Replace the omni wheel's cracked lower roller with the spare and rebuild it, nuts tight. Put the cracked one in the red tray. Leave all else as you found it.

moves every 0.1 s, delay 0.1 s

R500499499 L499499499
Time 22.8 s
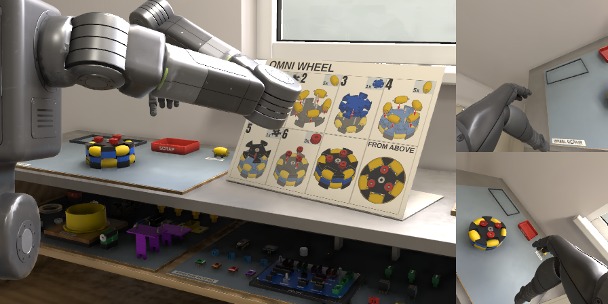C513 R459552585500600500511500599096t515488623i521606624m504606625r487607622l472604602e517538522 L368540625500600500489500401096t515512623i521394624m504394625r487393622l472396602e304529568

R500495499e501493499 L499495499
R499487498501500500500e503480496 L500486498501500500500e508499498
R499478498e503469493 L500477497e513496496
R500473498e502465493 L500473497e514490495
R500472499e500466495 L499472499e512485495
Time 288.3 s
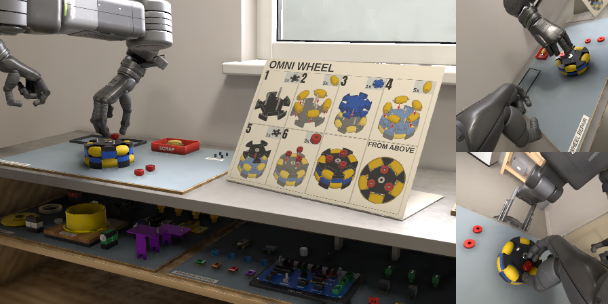C513 R428571614499600500433499426030t515524624i524570625m507569625r490540566l479540559e456506563 L370559630500600500415500448014t517473606i517433608m506456574r490460566l479461560e272525620

R501499500500443498500
R501499499500443498500e481486512
R501499499501444499500
R501499499501443499500
R501499499500444499500
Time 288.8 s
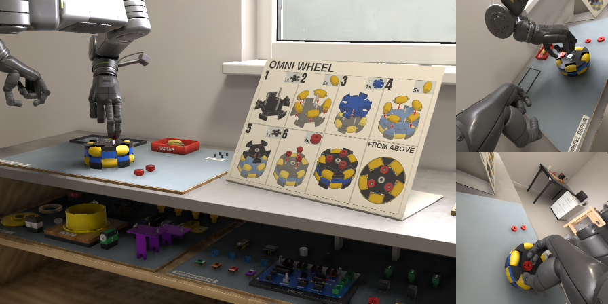C513 R427571615499600500529500404030t515524624i524570625m507569625r490540566l479540559e445501571 L370559630500600500415500448014t517473606i517433608m506456574r490460566l479461560e272525620

R501499499500444499500
R500499499500444500500
R500499498500444500500
R500499498500445500500
R500500498500444500500e525486481
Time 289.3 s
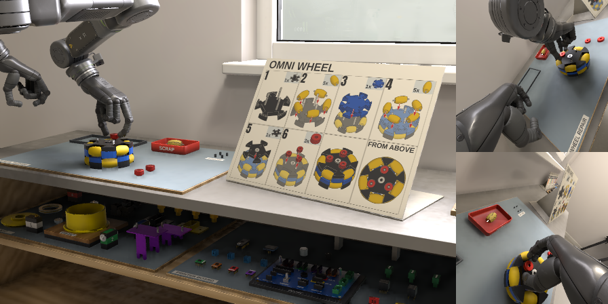C513 R427571614500600500597500476030t515524624i524570625m507569625r490540566l479540559e450491568 L370559630500600499415500448014t517473606i517433608m506456574r490460566l479461560e272525620

R501500498500444500500e529491476
R501500498500444500500
R501500499501445500500
R500501499500445501500
R501500499500449501500
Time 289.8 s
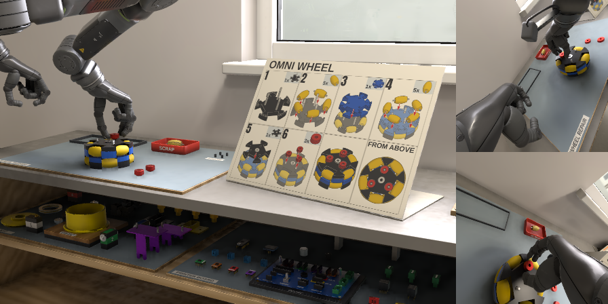C513 R427572614501600500570500571030t515524624i524570625m507569625r490540566l479540559e464484555 L370559630500600500415500448014t517473606i517433608m506456574r490460566l479461560e272525620

R502499499501454501500e525501466
R502500500501463501500e520511473
R502500501501472501500e514509480
R501500501500485501500
hold
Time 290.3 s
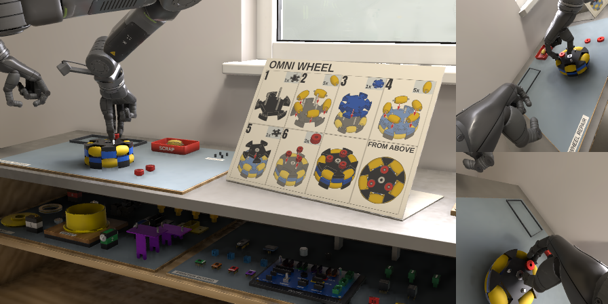C513 R428573614500600500501500600030t516524624i524570625m507569625r490540566l479539559e476485541 L370559629500600499415500448014t517473606i517433608m506456574r490460566l479461560e272525620

R500500499500500500500
hold
Rt500502500i500497500m500497500
Rt500504500i500495500m500495500
R501499499500501500500i500495500m500495500
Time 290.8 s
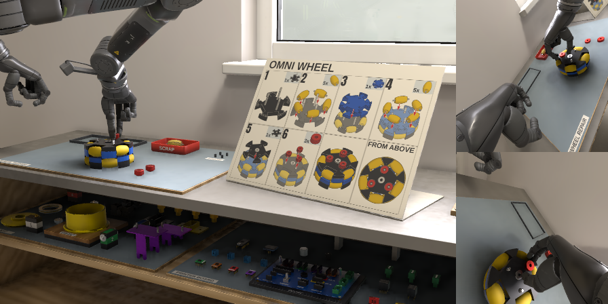C513 R428573614500600500497500600028t516525624i524568625m507568625r490540566l479540559e476485540 L370559629500600500415500448014t517473606i517433608m506456574r490460566l479461560e272525620

Rt499504500i500495500m500495500
R500498499500502500500t499503500i500496500m500496500
R500498499t500503500i500497500
R500499499500502500500t500501500i500499500m500499500
R500499499500503500500t501504499i500497499m499497499r500500499
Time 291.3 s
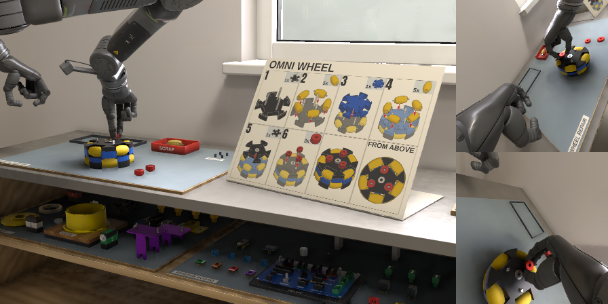C513 R428572614500600500499500600017t515530624i524562626m507562626r490540566l479539559e476485540 L370559630500600500415500448014t517473606i517433608m506456574r490460566l479461560e272525620

R500499499501506500500t501509497i499495498m499495497r500500497l500500497
R500499499501513500500t501513496i499493498m499493497
R500499499500522500500m500495498r500500497
R500498499500533500500i499493498m500495499r500500497l501501498
R500499499500542500500i498492498l501501498
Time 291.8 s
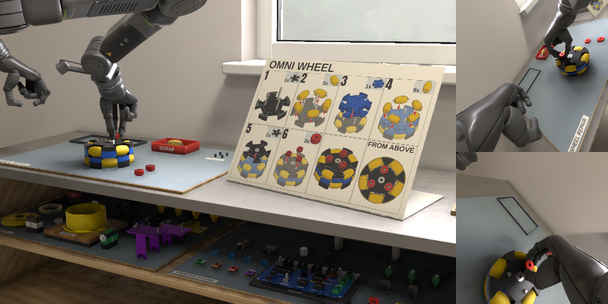C513 R428572614500600500525500597013t515532623i524561625m506560624r490540563l479540557e475488542 L370559629500600500415500448014t517473606i517433608m506456574r490460566l479461560e272525620

R500499499500549500500r500500497l501501498
R500499499499553499500t502512497m500495498l500500498e472511536
R499499499499556499500r500501497l500500498
R499499499500556499500
R500499499500557500500i499494497m500496498r500501498l500501498
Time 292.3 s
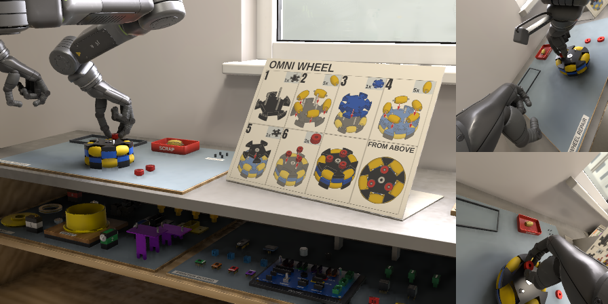C513 R428572614500600500592500538013t514532624i524560626m506559625r490540559l479541553e464495557 L370559630500600499415500448014t517473606i517433608m506456574r490460566l479461560e272525620

R500499499500557500500t503510497i499494498r500501498e470512523
R500499499499557500500t503509498i499495499m500497499e470501522
R500499500499556500500t503511497i499494498r500501499e472493519
R501499500500556500500m500496499r500501499l500500499e478498514
R501498500501556500500t502510497e483501510
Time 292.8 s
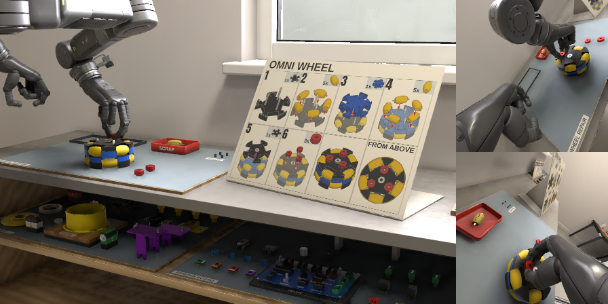C513 R428572614500600500580500440013t514532624i524560625m506560625r490542556l478542551e449498569 L370559630500600500415500448014t517473606i517433608m506456574r490460566l479461560e272525620

R501499499501555500500t502509497i499495498m500496498r499501499
R501499499501556500500m500497498
R501499499500557501500t503508498
R502498499500557501500t503511497i498493498m500496498
R502498499501555500500t503512497e522505486
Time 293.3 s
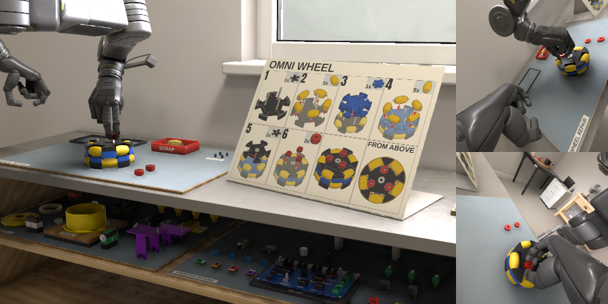C513 R428573615500600500489500401013t514532624i524561625m506560625r489543556l478542551e445503570 L370559630500600500415500448014t517473606i517433608m506456574r490460566l479461560e272525620

R502498498501555500500t503513496m500495498
R501498498501556500500i498492497
R501499498500557500500
R500499498501557500500
R500498498501557500500
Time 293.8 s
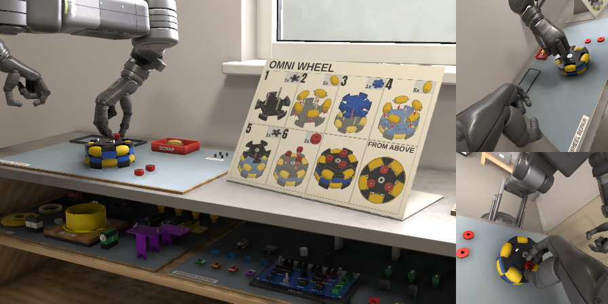C513 R428573615501600499410501457013t515532624i523561625m506560625r489543556l478542551e461505558 L370559630500600499415500448014t517473606i517433608m506456574r490460566l479461560e272525620

R500498498501557501500
R500498498501556501500
R500498498502551500500
R499498498502546499500
R498498498502537500500
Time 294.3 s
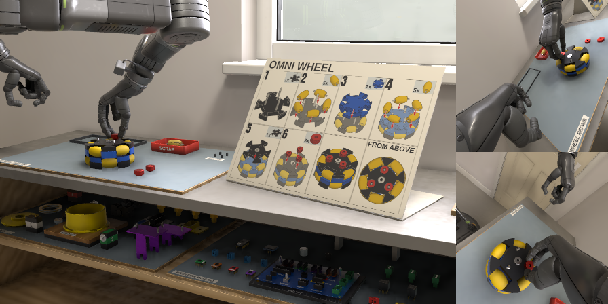C513 R429573614501600499415501552013t515532624i523561625m506560625r489543556l478542551e478501538 L370559629500600500415500448014t517473606i517433608m506456574r490460566l479461560e272525620

R498498499501527500500
R498498499501516500500e499480501
hold
hold
hold
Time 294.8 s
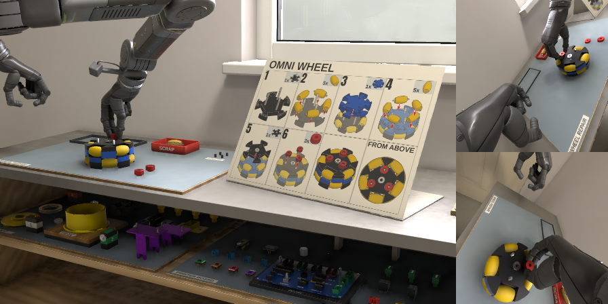C513 R428573614500600500438500578013t515532624i523561625m506560625r489543556l478542551e479491535 L371559630500600499415500448014t517473606i517433608m506456574r490460566l479461560e272525620

Rt502508498i499494499m500497500
hold
R498498498m500497499
R498498498
Rt501507498i499495498m500498499
Rt501506498
Rt501506499m500499500r500500501l501500501
Rt502507498m500498499
Rt501504499i500498499m500499499
R500497499500499500500t500500499i500500501m500499500r500500499l500500499
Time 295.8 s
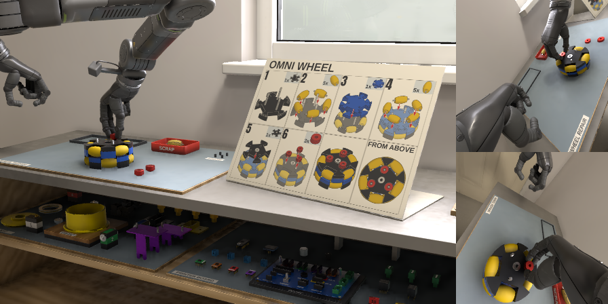C513 R428572614500600500437500578014t514531624i524561625m506560625r490543556l478542551e479490535 L371559630500600500415500448014t517473606i517433608m506456574r490460566l479461560e272525620

Rt500499500i500501500m500501500
R500497499500498500500t500498500i500501500m500502500
R500497499500496500500t500498500i500502499m500502499
R500497499500495501500t500497500i500503500m500503500
R500498499500490500500t500494500i500507500m500508500r500499502l501498502
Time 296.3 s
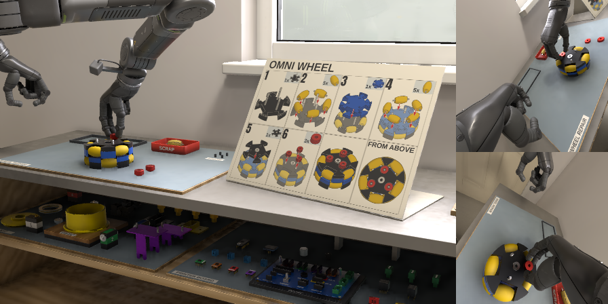C513 R428572614500600500435500576018t514529624i524563626m506562625r490542556l478542550e479491535 L370559629500600500415500448014t517473606i517433608m506456574r490460566l479461560e272525620

R500498499500482500500t501496500r500498506l501498505
R500498499500472500500r500499505l500499504
R500498499500463500500l500499506
R500498499500454500500r500500502
R500498500500448500500t500499501r500500502l501500504
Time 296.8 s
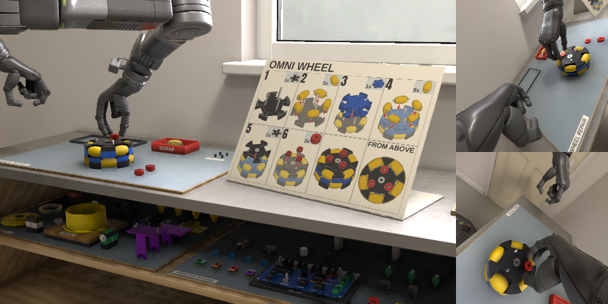C513 R428571614500600500410500544030t515524624i524570626m506570625r490541561l478539556e478500538 L371559629500600500415500448014t517473606i517433608m506456574r490460566l479461560e272525620

R500498500500445500500r500500502
R499499500500443500500r500500502
R499499499500443499500r500500502
R500499500500442499500r500500502
R501499500500443499500
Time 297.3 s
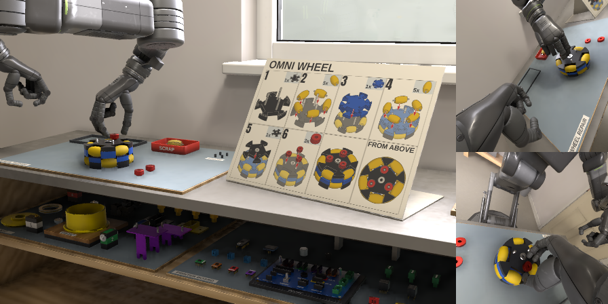C513 R428571614499600500414499449032t515523625i524570626m506570625r490541564l479539560e462505557 L370559630500600500415500448014t517473606i517433608m506456574r490460566l479461560e272525620

R500499499500444499500r500499501
R500499499500444498500
R501499499501443498500
R501499499501443498500e486484509
R502499499501443498500
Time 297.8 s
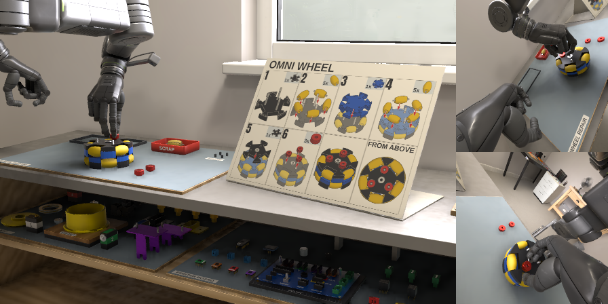C513 R427571614499600500499500400032t515523625i524570626m506570625r490540566l479539560e446503570 L370559630500600500415500448014t517473606i517433608m506456574r490460566l479461560e272525620

R501498499500443499500
R501499499500444499500
R500499499500444499500
R500499499500444500500
R500499499500444500500
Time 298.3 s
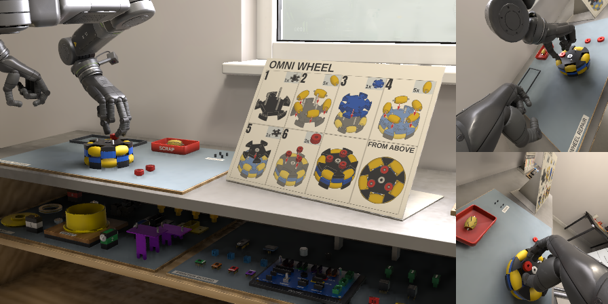C513 R427571614500600500585500448032t515523625i524570626m506570625r490540566l479539560e447493569 L370559630500600499415500448014t517473606i517433608m506456574r490460566l479461560e272525620

R501500498500444500500
R501500498500444500500e528491478
R500500498500445500500
R500500498500445500500
R501499499500444501500
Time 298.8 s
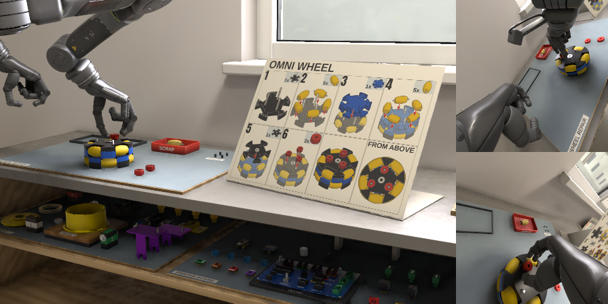C513 R427571614500600500589500546032t515523625i524570626m506570625r490540566l479539560e460486560 L370559629500600499415500448014t517473606i517433608m506456574r490460566l479461560e272525620

R501500499500446501500
R501500499501451501500e527500465
R501500499501459501500e523508469
R502500500501467500500e517510476
R502500501501479500500
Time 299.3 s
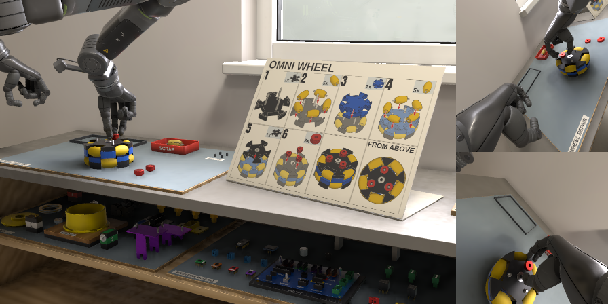C513 R427572614500600500516500599032t515523625i524570626m506570625r490540566l479539560e474483543 L370559629500600500415500448014t517473606i517433608m506456574r490460566l479461560e272525620

R501499501500491501500
R500499500500498501500
hold
hold
Rt500506500i500494500m500495500
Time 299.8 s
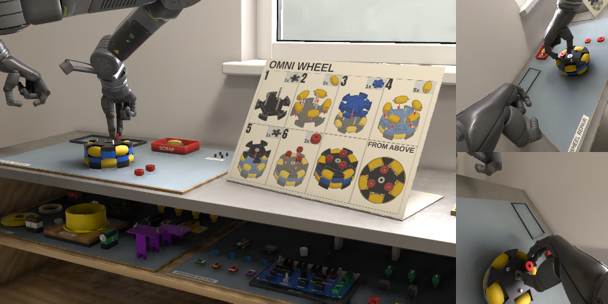C513 R427572614500600500497500600032t515523625i524570626m506570625r490540566l479539560e476484540 L370559630500600499415500448014t517473606i517433608m506456574r490460566l479461560e272525620

R501499499500501500500
Rt500506500i500494500m500495500
R500500499500502500500t500505500i500495500m500495500
R500500499500502500500t500503499i500498499m500498499
R500500499500502500500t501507498i499496499m500497499r500501498l500500498
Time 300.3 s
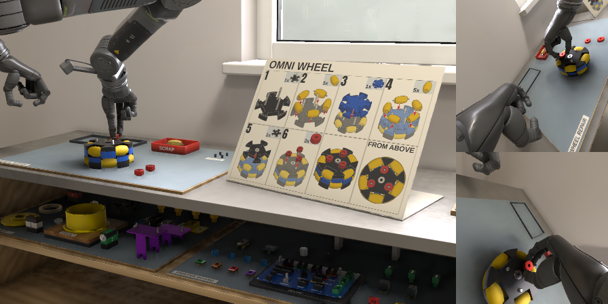C513 R428572614500600500499500600018t515530625i524563626m506564625r490540566l479539560e476484540 L370559629500600500415500448014t517473606i517433608m506456574r490460566l479461560e272525620

R500500499500503500500t501510497i499495498m500497498r500500497
R500499500500506500500t500505498i499497499m500499499r500500497l501500497
R500499500500513500500t500505499i499497499m500499500r500500497
R500499499500522500500t501507498i499496499m500499500r500500497l501501498
R500499499500533500500t502508498m500498500r500500497l500500498
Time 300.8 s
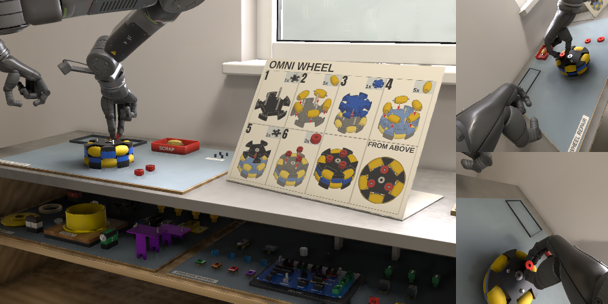C513 R428572614500600500509500600015t514531624i524561625m506562624r490540562l479539557e476486541 L370559629500600500415500448014t517473606i517433608m506456574r490460566l479461560e272525620

R500500499500541499500t502509498m500497499r500500497l500500498
R500499499500549499500t502510498i499495499l500500498
R500499499500554500500t502511497i499494499m500497499r500501497l500501498e471512536
R500500500500556500500t502513496i499494498m500496498l500501498
R500499500500557499500i499493498l500501498
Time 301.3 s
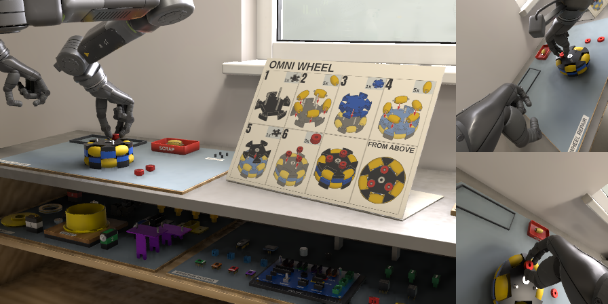C513 R428572614499600500577500564014t514532624i524561625m506561624r490540558l479540553e467493553 L370559630500600500415500448014t517473606i517433608m506456574r490460566l479461560e272525620

R500499499499556499500t503513496i499494498r500501499
R500500499499556500500l500501499e471513523
R501500499500556500500e472502521
R501499499500557500500r499502499e472495520
R501499499500557500500e477498514
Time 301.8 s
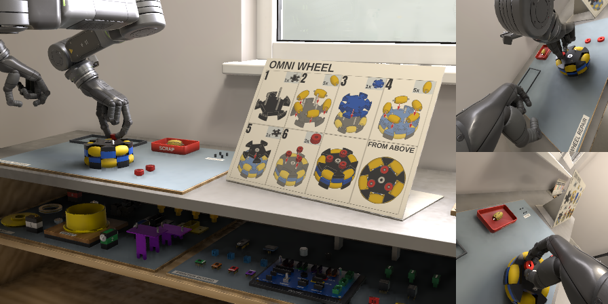C513 R428572614500600500595500468013t514532624i524560625m506561624r490542556l478542551e451499567 L370559630500600500415500448014t517473606i517433608m506456574r490460566l479461560e272525620

R501499499500557500500e482503510
R501499499500556500500e489506506
R501499499500556500500
R501499499501556501500
R501499499501556501500t504512496m500495498
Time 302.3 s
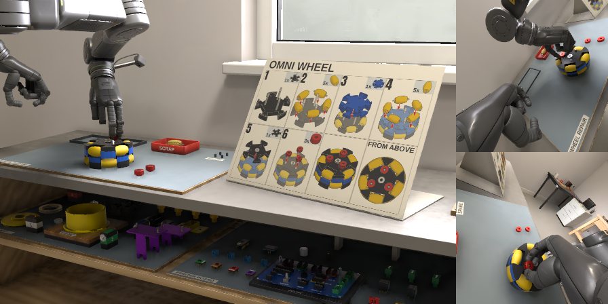C513 R428572614501600500520499402013t514533624i524561625m506561624r490543556l478542551e444501571 L370559630500600499415500448014t517473606i517433608m506456574r490460566l479461560e272525620

R502499498501556500500
R502499498500557500500
R501499498500556500500
R501499498501556500500
R501499498501557500500
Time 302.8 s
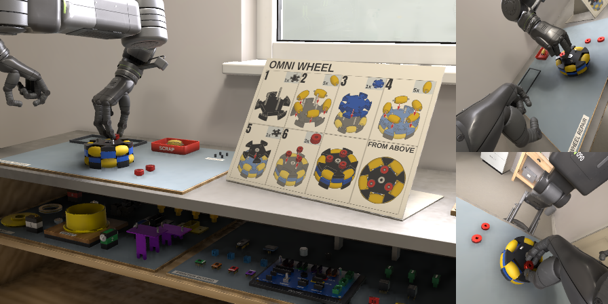C513 R428573614501600499427500432013t515532624i524561625m506561624r490543556l478542551e457505562 L370559630500600500415500448014t517473606i517433608m506456574r490460566l479461560e272525620

R501499498501556500500
R501499498501557500500
R500499498501556500500
R500499498502552500500
R500499499502546500500
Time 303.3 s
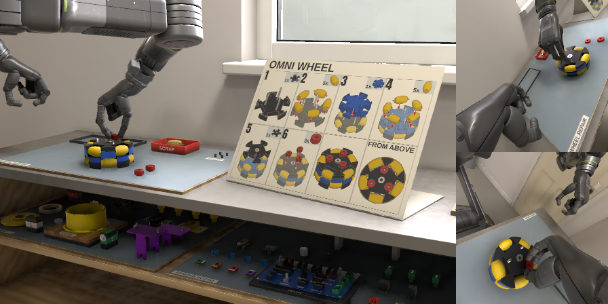C513 R428573614501600499404501527013t515533624i524561625m506561624r490543556l478542551e476503541 L370559629500600500415500448014t517473606i517433608m506456574r490460566l479461560e272525620

R499498499501537500500e506468490
R499498499501528500500
R499498499501516500500
Rt503509498i499494498m500496498
Rt502507499i499495499m500497499
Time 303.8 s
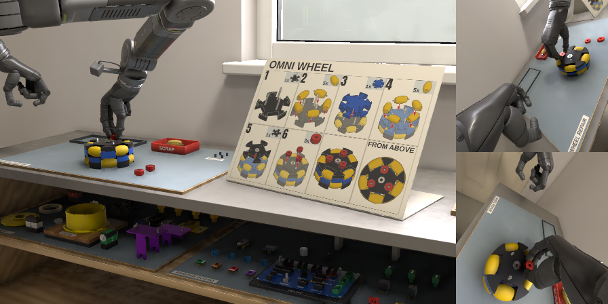C513 R428572614500600500437500577013t516533624i524561625m506560624r490543556l478542551e479490536 L370559630500600500415500448014t517473606i517433608m506456574r490460566l479461560e272525620

hold
Rt502506499i499497499m500498499
Rt501502499i500499499m500499499
R499498499500499500500t500500499i500501500m500501500
R499498499500498500500t500499500i500501500m500501500
R499497499500497500500t500498500i500502500m500502500
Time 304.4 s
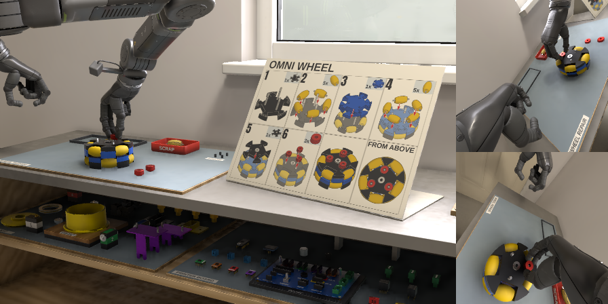C513 R428572614500600500436500577016t515530624i524562626m506561624r490543556l478542551e479490536 L371559629500600500415500448014t517473606i517433608m506456574r490460566l479461560e272525620

R500497499500496500500t500498500i500503500m500503500
R500498499500493500500t500495500i500507500m500506500r500499501l500499501
R500498499500486500500t500495500m500505501r500499502l500500503
R501498499500477500500m500504501r500498506l500499504
R501498499500467500500m500502501r500499504l501497504
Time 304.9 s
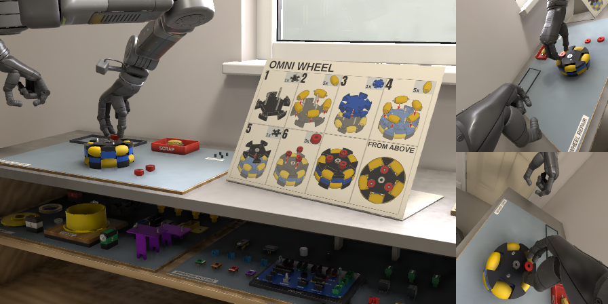C513 R428571614500600500424501565028t515525624i524569625m506568625r490542558l478542553e479494535 L370559629500600500415500448014t517473606i517433608m506456574r490460566l479461560e272525620

R500498499500459500500r500499507l501498505
R500498499500451500500m500501500l501499503
R499498500500445500500r500499503
R499499500500444500500r500500501l501500501
R499499500500443500500r500500501
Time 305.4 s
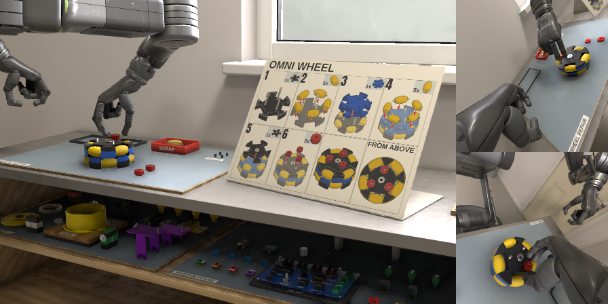C513 R428571614500600500401500488030t515524624i524570625m506569625r490540565l478539558e472504547 L371559629500600500415500448014t517473606i517433608m506456574r490460566l479461560e272525620

R500499499500443499500l500500501
R500499499500443499500l500500501
R500499499500443499500
R500499500500443498500
R501499500500443498500
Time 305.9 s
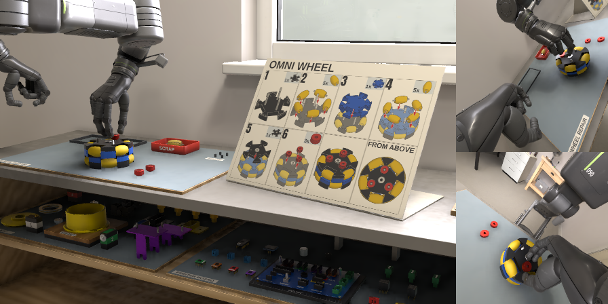C513 R428571614498600500459500409030t515524624i524570625m506570625r490540566l478539560e453505565 L370559630500600500415500448014t517473606i517433608m506456574r490460566l479461560e272525620

R501499499500444498500e481486512
R501499499501443499500
R501499499501443499500
R501499499500443499500
R501499499500443499500
